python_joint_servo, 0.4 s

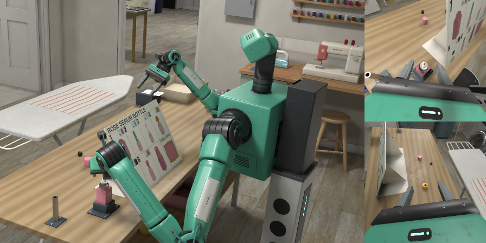R joints 59 24 -25 93 -97 93 -51, 665 -108 270, 17 75 -64, 96 3 29, 66. L joints -14 43 51 125 -88 98 -33, 398 476 162, 54 -50 -68, -68 -74 0, 60. Torso joints 570. Camera -545 1560 923, 48 -80 -36, -84 -54 7
right.servo_j([1.022, 0.420, -0.433, 1.616, -1.701, 1.622, -0.888])
right.gripper.move(0.066)
left.servo_j([-0.237, 0.743, 0.884, 2.180, -1.542, 1.702, -0.571])
left.gripper.move(0.060)
torso.move(0.570)

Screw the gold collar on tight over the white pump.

right.servo_j([1.139, 0.371, -0.593, 1.420, -1.754, 1.717, -1.128])
